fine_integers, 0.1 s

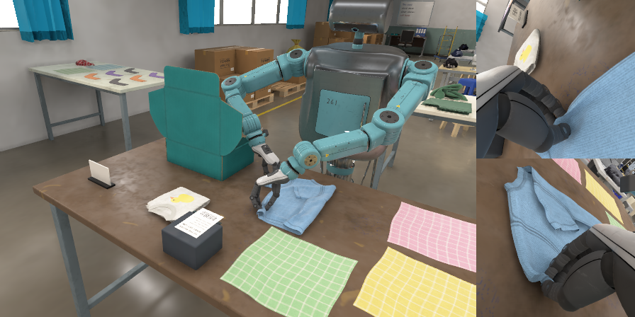R 435 -147 814, 1 3 -100, 31 95 4, 1, tips 16 41 121, 21 56 123, 5 58 123. L 619 -66 815, 24 4 -97, -37 93 -5, 6, tips 16 -39 122, 21 -59 124, 4 -60 124. Base. Camera 1418 345 1395, -76 -50 -42, -56 83 3
43534,-14727,81355,4850,31016,558,113,1570,4107,12121,2054,5600,12305,458,5838,12314,61938,-6645,81499,-5511,28388,-38,552,1577,-3887,12244,2094,-5854,12427,412,-6025,12433,0,0,0

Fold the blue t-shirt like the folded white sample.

43597,-14703,81317,4854,31017,559,0,1670,4707,11921,2055,5100,12205,459,5686,12308,61931,-6515,81334,-5507,28394,9,31,1677,-4487,12044,2094,-5254,12227,412,-5625,12333,-3,-16,1
